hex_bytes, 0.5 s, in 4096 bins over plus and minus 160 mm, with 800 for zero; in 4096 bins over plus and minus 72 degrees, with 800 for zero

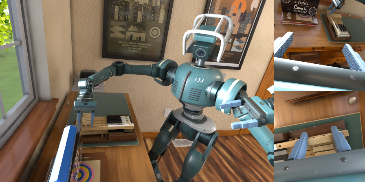R -205 513 710, 10 91 -41, -97 1 -22, 51. L 370 274 519, -90 41 15, 12 -9 99, 110. Base. Camera 631, 4 39 92, 99 -11 0

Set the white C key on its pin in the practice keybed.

7868038FA800800800A32800800800800800800000800800800
